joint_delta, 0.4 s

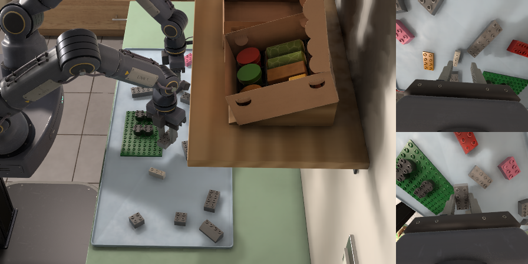R joints -13 55 4 88 -31 47 -19, 515 -71 72, 1 0 -100, 84 -54 0, 30. L joints -7 50 -8 88 -21 45 25, 531 186 72, 0 0 -100, 14 -99 0, 43. Torso joints 531. Base. Camera 646 -1363 1449, -2 69 -72, 100 2 -1

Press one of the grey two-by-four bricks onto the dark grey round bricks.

R371512439532574467814470 L602547506328530585418500 B500500500
